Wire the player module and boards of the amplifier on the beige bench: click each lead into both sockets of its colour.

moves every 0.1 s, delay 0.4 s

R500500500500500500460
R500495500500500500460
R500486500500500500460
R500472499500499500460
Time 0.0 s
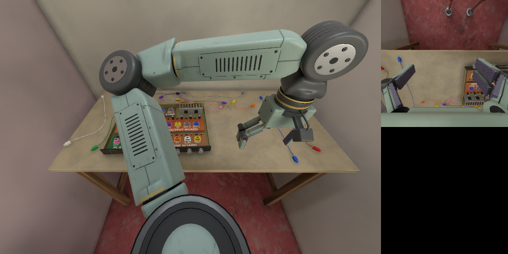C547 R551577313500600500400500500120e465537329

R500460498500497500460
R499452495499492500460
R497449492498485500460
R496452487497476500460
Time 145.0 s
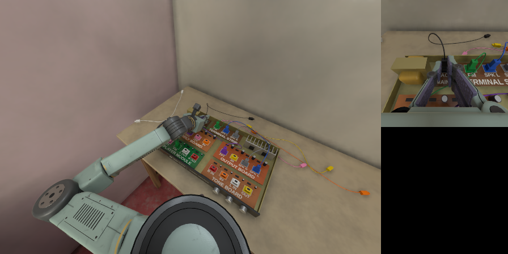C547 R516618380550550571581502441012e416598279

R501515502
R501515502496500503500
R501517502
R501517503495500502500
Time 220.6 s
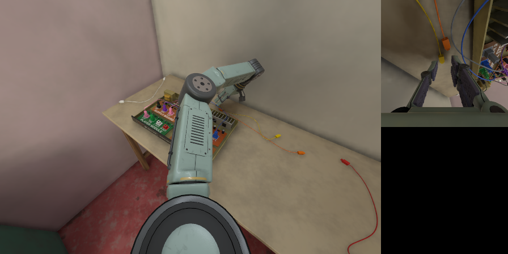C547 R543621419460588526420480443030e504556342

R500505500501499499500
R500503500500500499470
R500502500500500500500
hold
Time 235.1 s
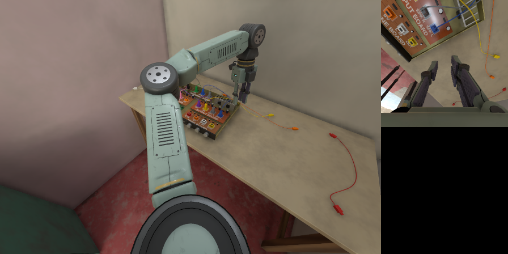C547 R558592385509598484588499548030e480547338

R561513515498454489500e501512502
R554522513500457491500
R544532509501463493500
R531538506502473496500
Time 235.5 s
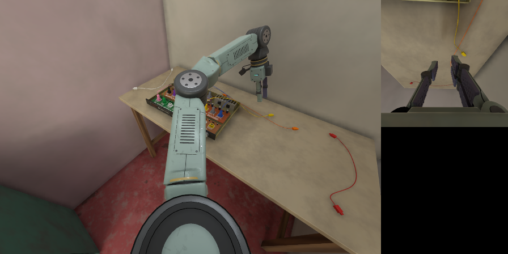C547 R586593393537591481549499587030e500553342

R517540504502484497500
R508538503501492498500
R501531502
R499521501
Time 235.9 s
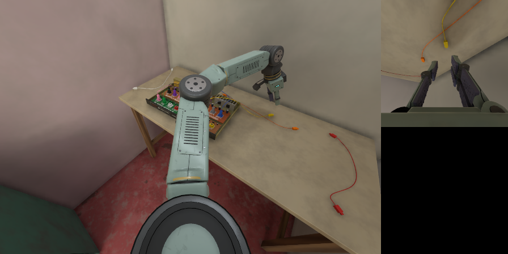C547 R608604397550586505494498600030e503557342

R499511500
hold
R499500501
hold
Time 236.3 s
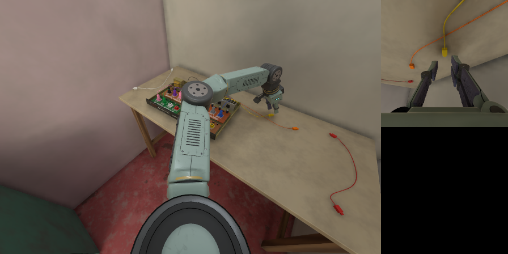C547 R611618398551585511484497599030e503563343

hold
hold
R500501500
R500504500499499499500
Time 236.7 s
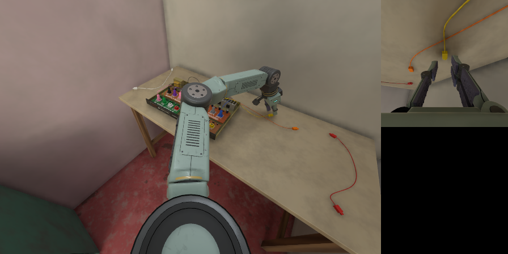C547 R611620398551585511484497599030e503564343

R500507500
R499508501498499499500
R499509500498499499500
R500509500
R500507500500500499500
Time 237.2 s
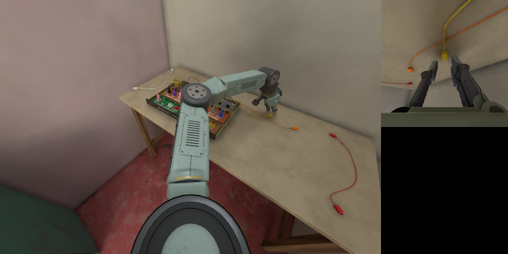C547 R611621398552585511483498599030e503565343

R500505500
hold
hold
R500501500500500500470
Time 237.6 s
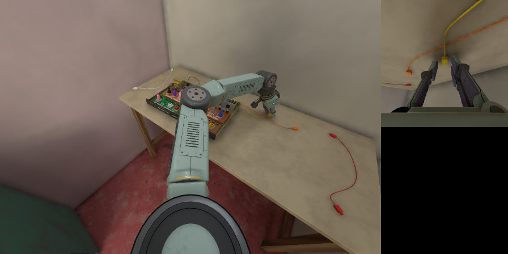C547 R611624398552585510482500598030e502567343

hold
hold
hold
hold
hold
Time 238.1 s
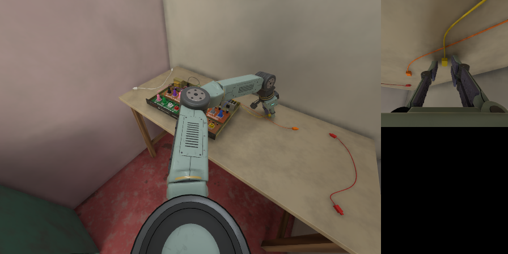C547 R611625398553584510482499598030e502568344

hold
hold
hold
hold
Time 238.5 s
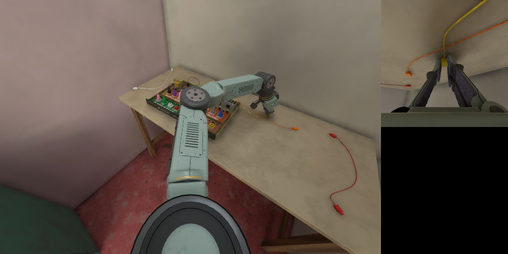C547 R611625398553584510482499598013e502568343

R500492500
R500481500
R498466500499502501500
R495456499499504503500
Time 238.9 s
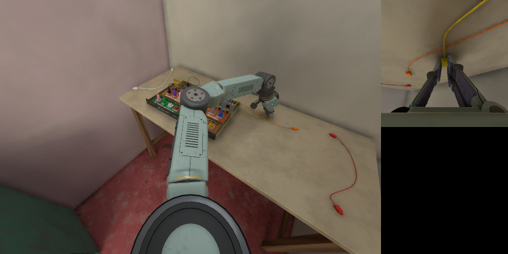C547 R611625398553584510482500598012e502568343

R489450497499510507500
R482449496499517511500
R473455494500525516500
R466466491502530519500
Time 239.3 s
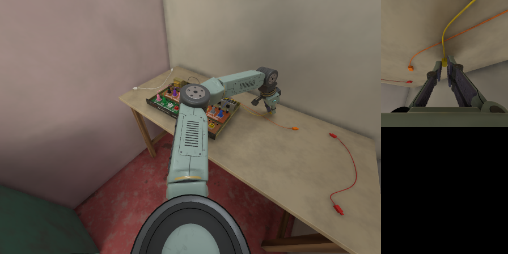C547 R610618398553584509483500599012e502564343

R462480489504534521500
R459492488507537523500
R457499486510537523500
R455500484513538522500
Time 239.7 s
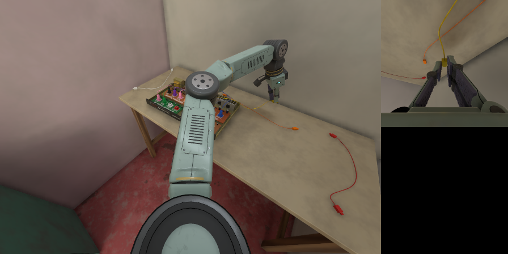C547 R603597396540592498506500600012e509553341

R455500484515538519500
R453502483518538517500e449480494
R452503482520538514500e437491494
R453502483520537510500e430505493
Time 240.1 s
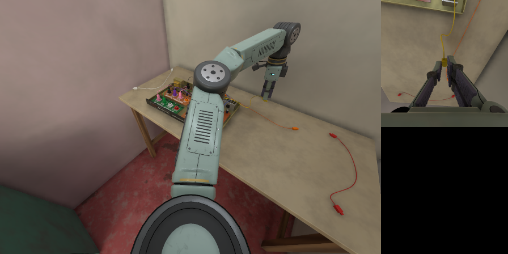C547 R586592391508600496555499584012e511545338

R451502483521537507500e422513487
R450503483522536504500e414522479
R450503484522536501500e407526465
R451503485521535498500
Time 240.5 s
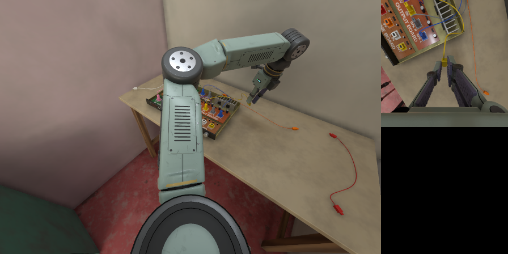C547 R567592384488596524590500543012e490538336

R452505486520534495500
R457507487518531493500
R465516491514524493500
R474524494510518494500
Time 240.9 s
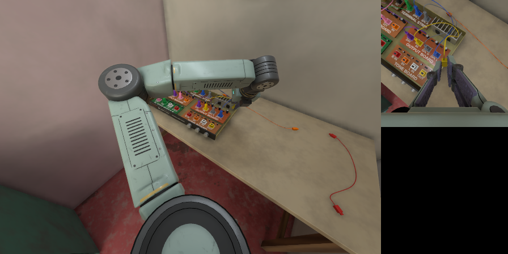C547 R546593377504582556600501491012e455545327

R486529497505511496500
R493531498502505498500
R497528499e498518492
R499521500
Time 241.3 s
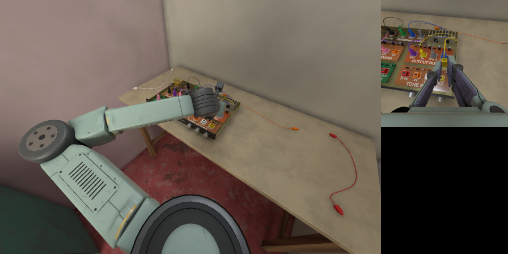C547 R528597372538564567586502449012e421565298

R500511500
R500504500
hold
hold
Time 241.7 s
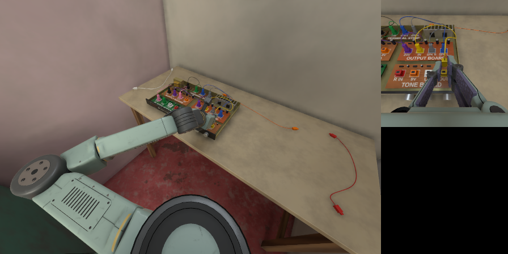C547 R524609371548558566580501441012e416579287

R499504500501500500500
R498507501502500500500
R498509501
R499509500
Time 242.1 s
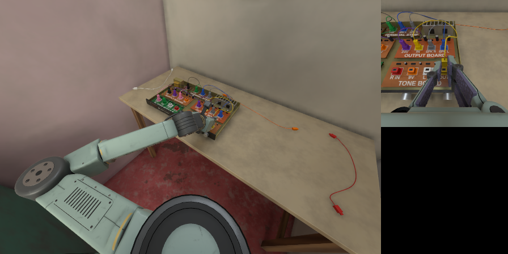C547 R524612371547559566581501441012e416581287

R500508500
R500506500
R500506500
R500505500
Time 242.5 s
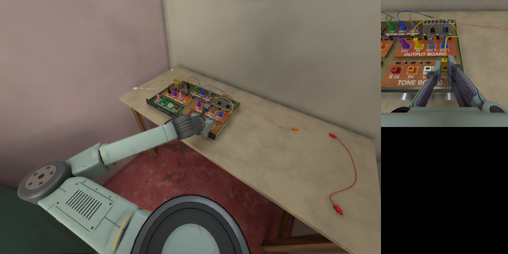C547 R523615371547557567581502441012e416584286

R501506501
R501508501499500501500
R500510501498500501500
R500512502497500502500
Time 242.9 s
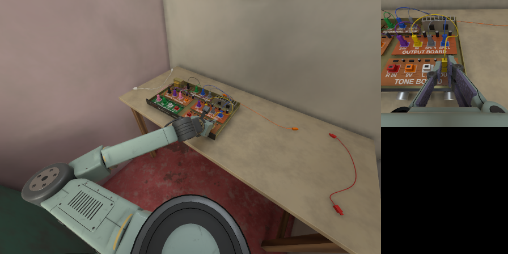C547 R523617371547557567581503441012e416586285

R500513502
R501515502496499502500
R501515502496499502500e503499508
R501516502e504497509
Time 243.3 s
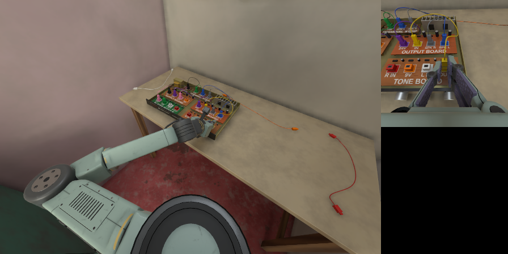C547 R523618371548557567580503441012e416588285

R501517503495500502500
R501517503495500503500
R501515502
R501512502
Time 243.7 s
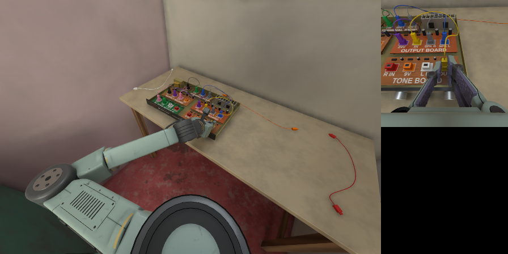C547 R524619371547557567581503441012e416588286

R500507501498500501500
R500501501499500500500
R500500500500500500500
hold
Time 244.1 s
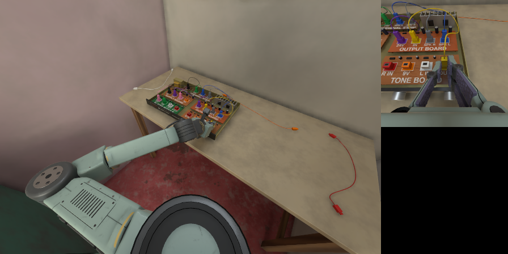C547 R524621372546559566581503441012e416587287

hold
R500503501499500501500
R500506501
R500509501499500502500
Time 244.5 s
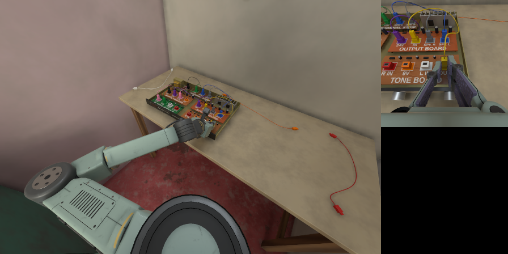C547 R523620371547559566581503441012e416587286

R500511501498499502500
R500513501497499502500
R500515502496500502500
R500517502496500503500
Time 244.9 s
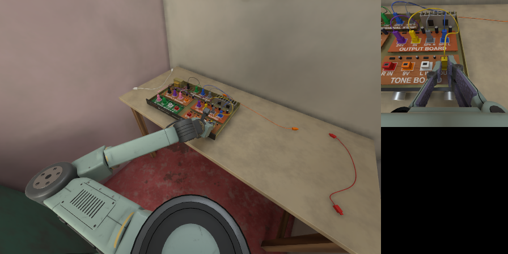C547 R524621371547559566580503441012e416587287

R500518502
hold
R500517502
R500511501497499502500
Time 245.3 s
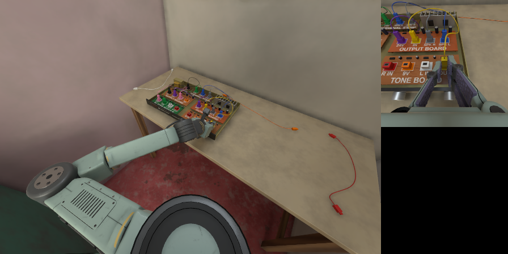C547 R524621372547559566580503441012e417587287

R499504501499500501500
R499503501
hold
hold
R500501500
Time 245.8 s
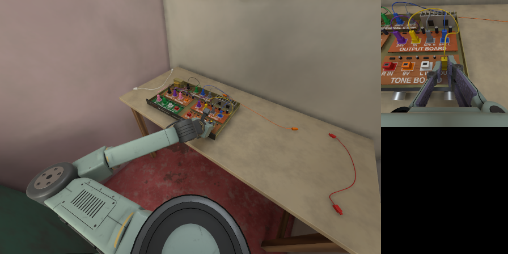C547 R524621372546559567581503441012e416588287

R500500500500500500500
hold
hold
R499500500500500500518
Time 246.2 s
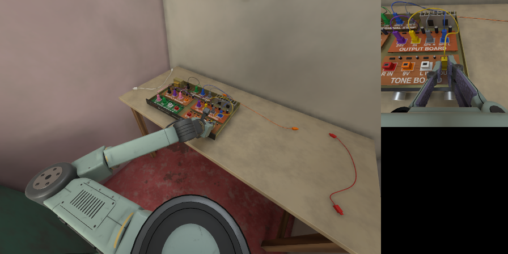C547 R523620371547559566580503440012e416587286

hold
hold
R500500500500500501500
R499498498498500502500e500488504
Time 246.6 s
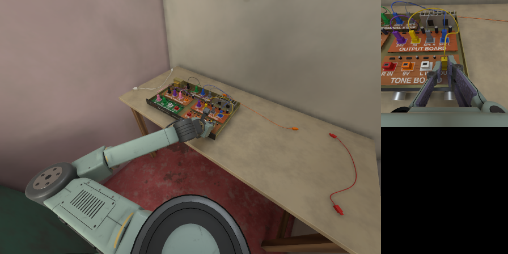C547 R523620371547559566580503440012e416587286

R498495496496500503500e500478506
R496487494493499505500
R495480493492499506500
R497471494493500506500
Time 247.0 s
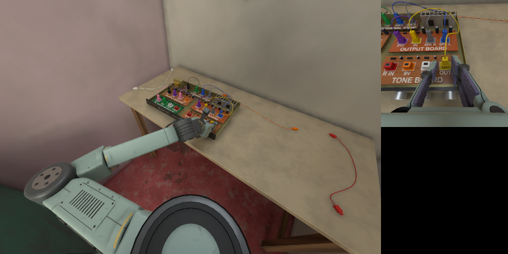C547 R523620371546560566580503440030e416587286

R501465498494502504500
R508461504494507503500
R516462510493512504500
R527470516491518507500
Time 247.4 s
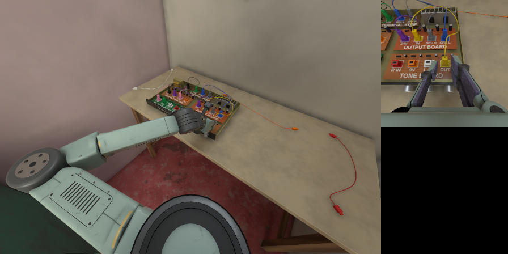C547 R521614368541569560581504441030e416574289

R536479520489523509500
R544488523488528512500
R549496525489532515500
R552499525492533518500
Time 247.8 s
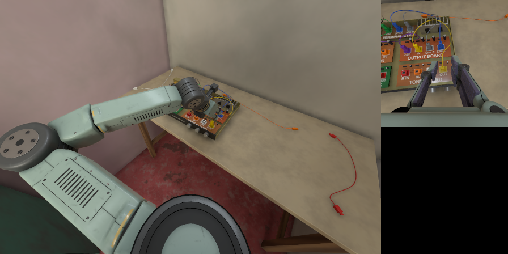C547 R526598371543577548572503431030e420558295

R550499524496531519500
R543499519499526517500
R534500515501521514500
R523500511502514510500
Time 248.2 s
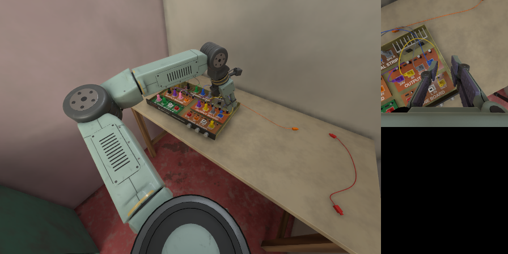C547 R545594381540591515537499407030e441552319

R514500507502508506500
R506500504
hold
R499500501501500500500
